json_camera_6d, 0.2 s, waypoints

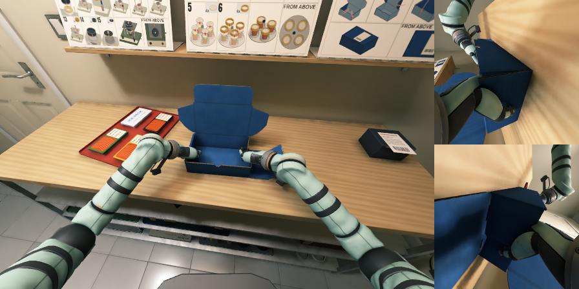R 120 26 629, 1 -31 95, -100 -1 1, 0, tips 11 34 104, 22 45 106, 3 44 105. L -101 38 646, 0 4 100, -100 -6 0, 5, tips 9 -29 103, 17 -45 102, 4 -47 102. Base. Head 0 39. Camera 514, 0 -70 -71
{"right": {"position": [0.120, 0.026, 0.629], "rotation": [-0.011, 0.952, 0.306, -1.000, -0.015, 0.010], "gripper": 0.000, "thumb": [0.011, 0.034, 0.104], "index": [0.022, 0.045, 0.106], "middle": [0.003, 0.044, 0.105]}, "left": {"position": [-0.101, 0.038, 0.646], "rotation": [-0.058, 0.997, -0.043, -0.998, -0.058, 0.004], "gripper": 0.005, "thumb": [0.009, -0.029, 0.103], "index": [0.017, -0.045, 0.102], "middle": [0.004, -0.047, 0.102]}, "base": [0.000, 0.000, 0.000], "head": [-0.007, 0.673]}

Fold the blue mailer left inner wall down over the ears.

{"right": {"position": [0.120, 0.030, 0.635], "rotation": [-0.002, 0.948, 0.320, -1.000, -0.005, 0.009], "gripper": 0.000, "thumb": [0.016, 0.059, 0.093], "index": [0.016, 0.029, 0.098], "middle": [0.004, 0.036, 0.101]}, "left": {"position": [-0.100, 0.047, 0.659], "rotation": [-0.065, 0.997, -0.029, -0.998, -0.064, 0.010], "gripper": 0.006, "thumb": [0.010, -0.029, 0.103], "index": [0.018, -0.049, 0.103], "middle": [0.004, -0.048, 0.103]}, "base": [0.000, 0.000, 0.000], "head": [-0.007, 0.674]}
